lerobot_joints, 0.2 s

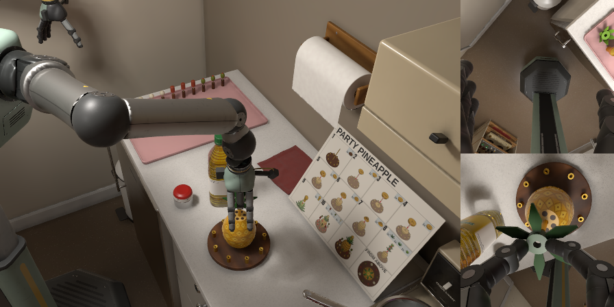R joints 62 130 -88 100 -58 20 -135, 146 -705 216, 18 4 -98, -92 -35 -18, 17, tips 0 -19 144, 23 92 137, 0 16 145, -23 92 137. L joints 123 19 -124 92 -66 30 -110, 570 124 309, 0 0 -100, 0 -100 0, 126, tips 0 76 145, 23 -74 147, 0 -74 147, -23 -74 147. Torso joints 920. Base. Camera -616 -944 1113, 69 24 -68, 33 -94 0
{"right_j1.pos": 62.4, "right_j2.pos": 130.3, "right_j3.pos": -88.2, "right_j4.pos": 100.1, "right_j5.pos": -58.2, "right_j6.pos": 20.1, "right_j7.pos": -135.1, "right_grip.pos": 14, "right_thumb_x.pos": 0.0, "right_thumb_y.pos": -18.6, "right_thumb_z.pos": 144.2, "right_index_x.pos": 23.0, "right_index_y.pos": 92.2, "right_index_z.pos": 137.1, "right_middle_x.pos": 0.0, "right_middle_y.pos": 16.2, "right_middle_z.pos": 144.8, "right_ring_x.pos": -23.0, "right_ring_y.pos": 92.2, "right_ring_z.pos": 137.0, "left_j1.pos": 122.6, "left_j2.pos": 19.1, "left_j3.pos": -124.4, "left_j4.pos": 91.8, "left_j5.pos": -66.5, "left_j6.pos": 29.9, "left_j7.pos": -110.5, "left_grip.pos": 100, "left_thumb_x.pos": 0.0, "left_thumb_y.pos": 75.7, "left_thumb_z.pos": 144.9, "left_index_x.pos": 23.0, "left_index_y.pos": -74.1, "left_index_z.pos": 146.5, "left_middle_x.pos": 0.0, "left_middle_y.pos": -74.1, "left_middle_z.pos": 146.5, "left_ring_x.pos": -23.0, "left_ring_y.pos": -74.1, "left_ring_z.pos": 146.5, "t1.pos": 920.0, "forward.pos": 0.0, "left.pos": 0.0, "turn_left.pos": 0.0}

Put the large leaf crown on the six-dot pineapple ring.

{"right_j1.pos": 62.6, "right_j2.pos": 130.0, "right_j3.pos": -88.8, "right_j4.pos": 100.0, "right_j5.pos": -57.8, "right_j6.pos": 19.8, "right_j7.pos": -135.1, "right_grip.pos": 1, "right_thumb_x.pos": 0.0, "right_thumb_y.pos": -14.7, "right_thumb_z.pos": 143.0, "right_index_x.pos": 23.0, "right_index_y.pos": 92.0, "right_index_z.pos": 137.1, "right_middle_x.pos": 0.0, "right_middle_y.pos": 11.9, "right_middle_z.pos": 143.5, "right_ring_x.pos": -23.0, "right_ring_y.pos": 92.1, "right_ring_z.pos": 137.0, "left_j1.pos": 122.6, "left_j2.pos": 19.1, "left_j3.pos": -124.4, "left_j4.pos": 91.7, "left_j5.pos": -66.5, "left_j6.pos": 29.9, "left_j7.pos": -110.5, "left_grip.pos": 100, "left_thumb_x.pos": 0.0, "left_thumb_y.pos": 75.8, "left_thumb_z.pos": 144.9, "left_index_x.pos": 23.0, "left_index_y.pos": -74.1, "left_index_z.pos": 146.5, "left_middle_x.pos": 0.0, "left_middle_y.pos": -74.1, "left_middle_z.pos": 146.5, "left_ring_x.pos": -23.0, "left_ring_y.pos": -74.1, "left_ring_z.pos": 146.5, "t1.pos": 919.9, "forward.pos": -0.1, "left.pos": -0.1, "turn_left.pos": 0.0}
